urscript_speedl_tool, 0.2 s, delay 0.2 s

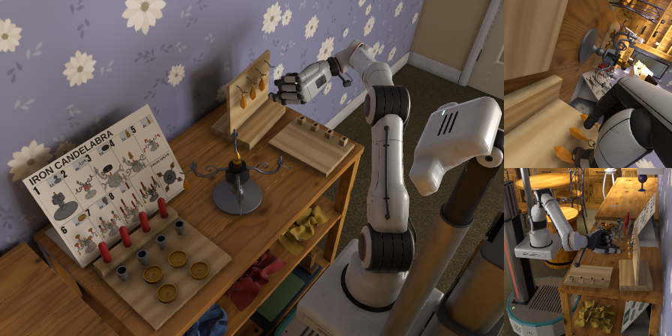R 97 965 1309, -86 31 40, -35 20 -92, 21, tips 22 37 176, 22 96 178, 9 61 105, -14 58 94, -30 56 84. Base. Camera 1154, 1 72 69, 100 -1 0

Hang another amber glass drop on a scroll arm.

speedl(in_tool([0.003, -0.011, 0.020, 0.05, 0.02, 0.07]), a=5)
rq_move(215)
set_thumb([0.000, 0.000, 0.000])
set_index([0.000, 0.000, 0.000])
set_middle([0.000, 0.000, 0.000])
set_ring([0.000, 0.000, 0.000])
set_little([0.000, 0.000, 0.000])
set_base([0.000, 0.000, 0.00])
